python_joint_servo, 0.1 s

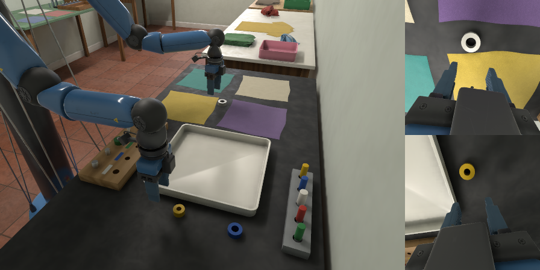R joints 6 34 62 0 -96 -6, 629 -274 77, 0 0 -100, 0 -100 0, 47. L joints 15 31 66 0 -97 -25, 600 355 72, 0 0 -100, -17 -99 0, 56. Torso joints 721. Base. Camera 885 -703 594, -25 78 -58, 95 31 0
right.servo_j([0.106, 0.589, 1.088, 0.000, -1.676, -0.108])
right.gripper.move(0.047)
left.servo_j([0.262, 0.539, 1.157, 0.000, -1.694, -0.435])
left.gripper.move(0.056)
torso.move(0.721)
base.move(0.000, 0.000, 0.000)

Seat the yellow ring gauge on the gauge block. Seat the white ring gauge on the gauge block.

right.servo_j([0.107, 0.585, 1.096, 0.000, -1.680, -0.108])
left.servo_j([0.263, 0.535, 1.165, 0.000, -1.698, -0.436])
base.move(0.025, 0.000, -0.001)
